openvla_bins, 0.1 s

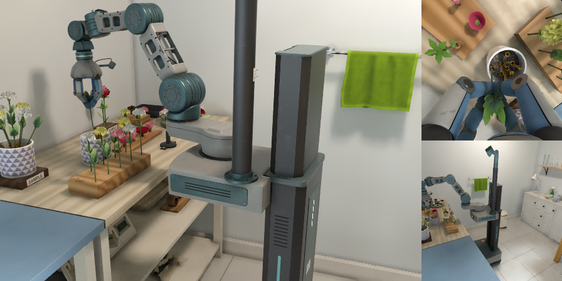R -443 -134 1630, 5 97 24, -35 24 -91, 0, tips 0 -6 155, 9 0 153, 0 10 156, -8 0 153. Base. Camera 1385, 1 -95 -31

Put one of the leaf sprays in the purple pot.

128 132 128 128 128 128 0 128 128 128 128 128 128 128 128 127 128 129 128 128 128 128
